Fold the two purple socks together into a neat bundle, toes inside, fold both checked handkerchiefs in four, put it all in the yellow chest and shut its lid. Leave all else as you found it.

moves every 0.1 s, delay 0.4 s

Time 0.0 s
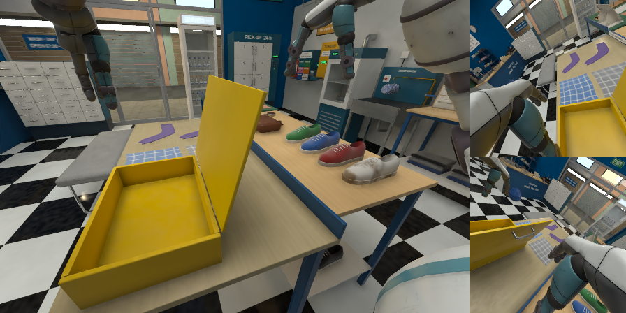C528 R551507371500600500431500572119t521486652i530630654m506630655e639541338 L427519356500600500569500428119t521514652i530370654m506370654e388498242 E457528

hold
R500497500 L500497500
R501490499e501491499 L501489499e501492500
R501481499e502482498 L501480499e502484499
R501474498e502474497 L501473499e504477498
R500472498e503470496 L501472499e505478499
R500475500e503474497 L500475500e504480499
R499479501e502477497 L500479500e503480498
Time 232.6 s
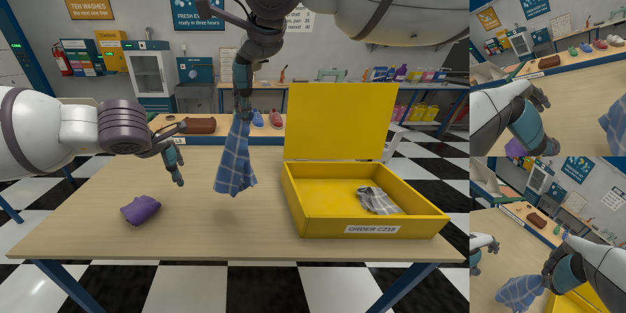C531 R509537361500600500490500600000t524550653i532569653m510563655e621494300 L457585364522597514538504408075t521489653i533395655m509394654e353525279 E500532

L546499493500493497500e542488539
L544499498499497499500e541490535
L539500501499499500500e537495530
L530501502e529496522
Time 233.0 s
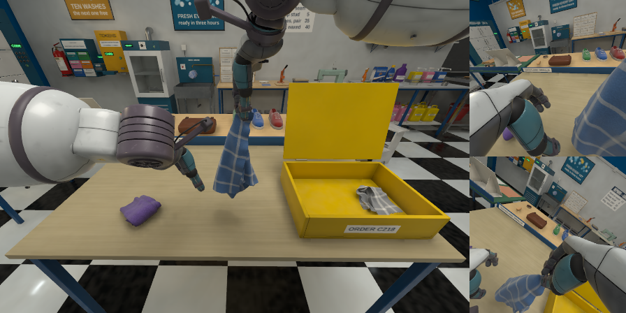C531 R509537361500600500490500600000t524550653i532569653m510563655e621494299 L475583355529593523560501420075t521490653i533395655m509394654e365522293 E500532

L521501501
L511500500
hold
hold
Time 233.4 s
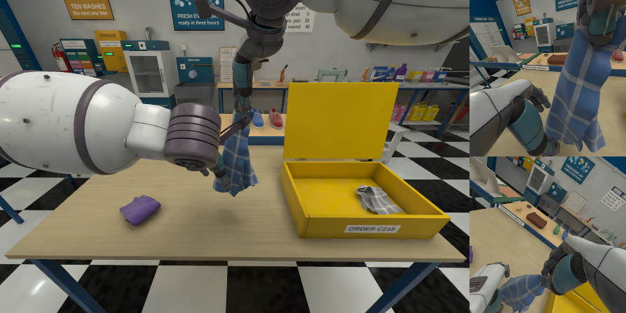C531 R509536361500600500490500600000t524550653i532569653m510563655e621493299 L491582355529593523563500422075t521490653i533395655m509394654e380519305 E500532

hold
hold
hold
hold
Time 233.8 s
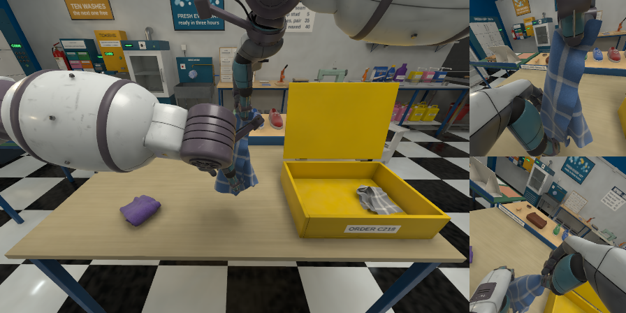C531 R509536361500600500490500600000t524550653i532569653m510563655e621494299 L494582355529593523563500422075t521490653i533395655m509394654e383519307 E500532

hold
hold
hold
hold
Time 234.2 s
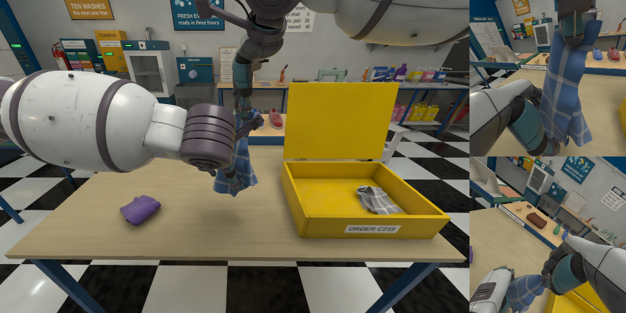C531 R509536361500600500490500600000t524550653i532569653m510563655e621494299 L494582355529593523563500422075t521490653i533395655m509394654e383519307 E500532

hold
hold
hold
hold
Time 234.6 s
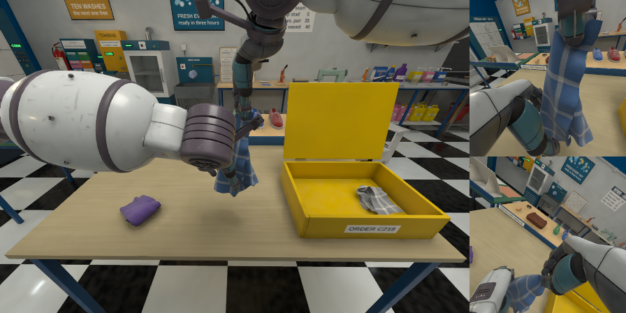C531 R509536361500600500490500600000t524550653i532569653m510563655e621494299 L494582355529593523563500422075t521490653i533395655m509394654e383519307 E500532

hold
hold
hold
hold
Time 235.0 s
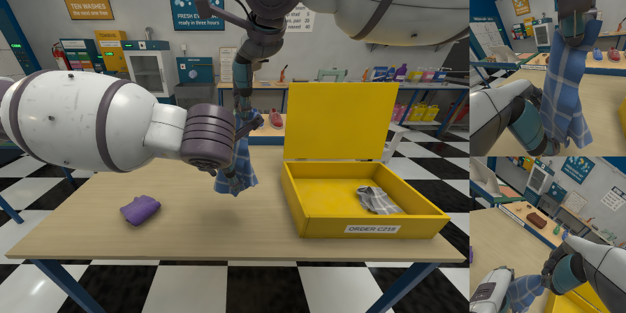C531 R509536361500600500490500600000t524550653i532569653m510563655e621494299 L494582355529593523563500422075t521490653i533395655m509394654e383519307 E500532

hold
hold
hold
hold
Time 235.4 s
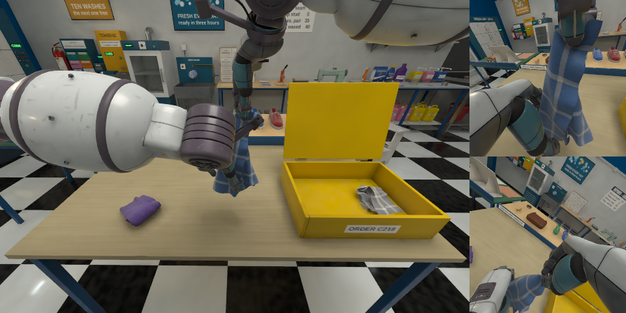C531 R509536361500600500490500600000t524550653i532569653m510563655e621494299 L494582355529593523563500422075t521490653i533395655m509394654e383519307 E500532

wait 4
Lt500497500i500502500m500503500
Lt500494500i500505500m500505500
Lm500505500
Lt500496500i500505500m500505500
Lt500496500i500505500m500505500
Li500505500m500505500
Lt500497500i500505500m500505500
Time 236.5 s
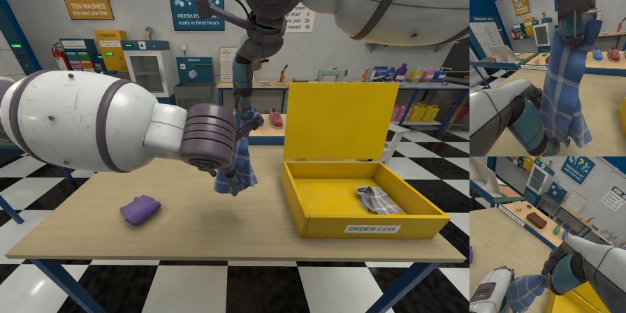C531 R509536361500600500490500600000t524550653i532569653m510563655e621494299 L494582355529593523563500422070t521487653i533397655m509397654e383519307 E500532

Lt500496500i500505500m500505500
Lt500496500i500505500m500505500
Lt500496500i500506500m500505500
Lt500496500i500506500m500505500
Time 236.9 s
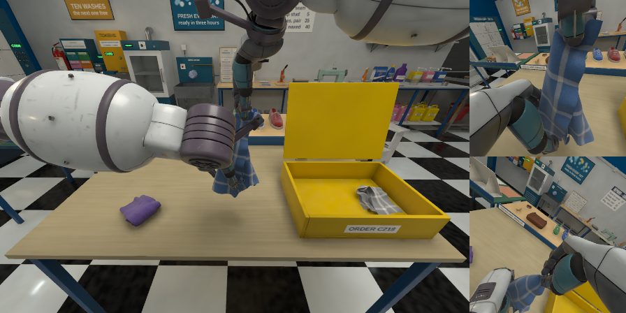C531 R509536361500600500490500600000t524550653i532569653m510563655e621494299 L494582355529593523563500422058t521482653i533403655m509403654e383519307 E500532

Lt500496500i500506500m500505500
Lt500495500i500506500m500505500
Lt500495500i500506500m500505500
Lt500495500i500506500m500505500
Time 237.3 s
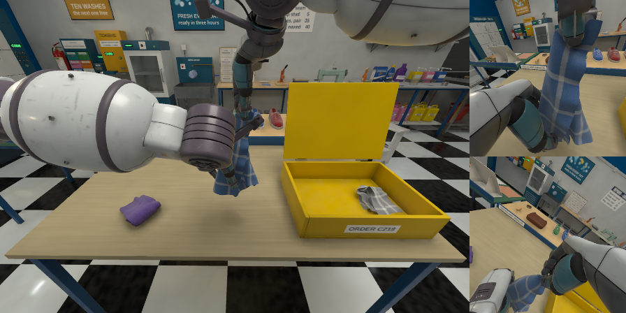C531 R509536361500600500490500600000t524550653i532569653m510563655e621494299 L494582355529593523563500422047t521477653i533410655m509410654e383519307 E500532

Lt500495500i500506500m500505500
Lt500495500i500506500m500505500
Lt500495500i500506500m500505500
Lt500495500i500506500m500505500
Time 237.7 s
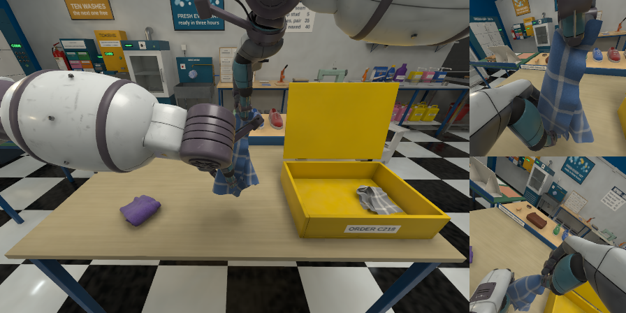C531 R509536361500600500490500600000t524550653i532569653m510563655e621494299 L494582355529593523563500422035t522472653i533418655m509416654e383519307 E500532

Lt500494500i500506500m500505500
Lt500494500i500506500m500505500
Lt500494500i500507500m500505500
Lt499494500i500507500m500505500
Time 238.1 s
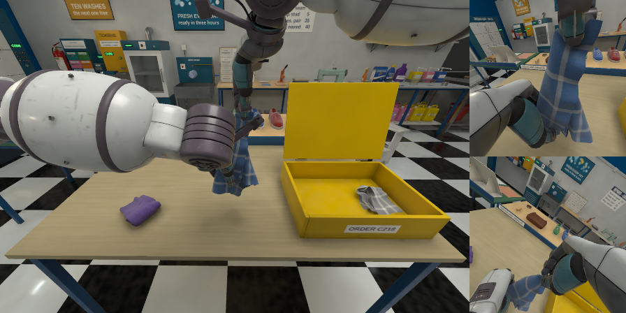C531 R509536361500600500490500600000t524550653i532569653m510563655e621494299 L494582355529593523563500422020t522465654i533426655m509424655e383519307 E500532

Lt499494500i500507499m500505500
Lt500494500m500505500
Lt500494499m500505499
Lt500493499m500506499
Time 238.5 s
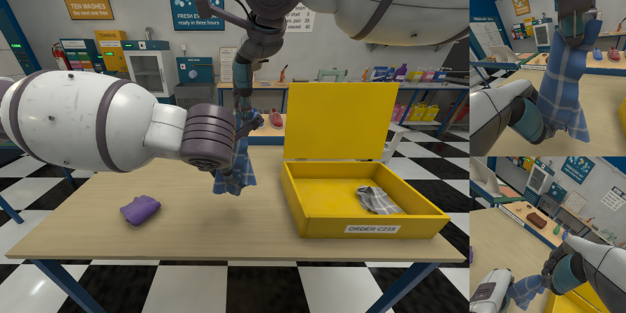C531 R509536361500600500490500600000t524550653i532569653m510563655e621494299 L494582355529593523563500422008t522459654i534433655m509429655e383519307 E500532

Lt500493499
Lt501491497i499505498m500503498
Lt502481494i497509497m499508496
Lt503473490i496513495m498512494
